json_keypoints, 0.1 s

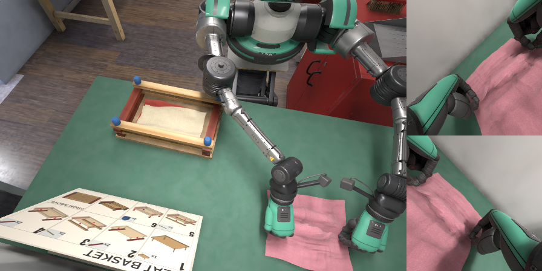R 753 33 822, 0 0 -100, 99 11 0, 0, tips 9 43 121, 18 48 122, 7 45 63, -10 43 56, -22 42 51. L 765 228 821, 0 0 -100, -97 24 0, 0, tips 12 -41 122, 18 -48 123, 7 -45 63, -10 -43 56, -22 -42 51. Base. Camera 845 -183 1511, -48 -4 -88, -10 100 1
{"right": {"points": [753.8, 33.3, 941.6, 743.3, 31.7, 821.7, 763.2, 33.9, 821.6], "thumb": [9.4, 43.4, 121.1], "index": [17.6, 47.6, 122.2], "middle": [6.6, 44.8, 62.9], "ring": [-10.0, 43.2, 56.0], "little": [-21.9, 41.6, 51.1]}, "left": {"points": [765.5, 227.6, 940.6, 755.3, 230.6, 820.7, 774.7, 225.8, 820.6], "thumb": [12.2, -41.0, 122.2], "index": [17.6, -48.2, 123.0], "middle": [6.6, -44.8, 62.5], "ring": [-10.4, -43.4, 56.1], "little": [-21.9, -41.9, 50.6]}, "base": [0.0, 0.0, 0.000]}

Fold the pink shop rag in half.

{"right": {"points": [753.8, 32.8, 947.6, 743.3, 31.3, 827.7, 763.2, 33.4, 827.6], "thumb": [16.5, 52.4, 118.1], "index": [19.0, 41.8, 118.7], "middle": [6.6, 44.3, 68.4], "ring": [-10.1, 41.8, 61.0], "little": [-21.2, 40.1, 55.6]}, "left": {"points": [765.9, 227.9, 946.6, 755.7, 230.9, 826.7, 775.1, 226.0, 826.6], "thumb": [16.8, -52.0, 118.2], "index": [19.0, -40.3, 118.9], "middle": [6.6, -44.3, 68.5], "ring": [-10.5, -42.0, 61.0], "little": [-21.2, -40.4, 55.1]}, "base": [0.0, 0.1, 0.000]}
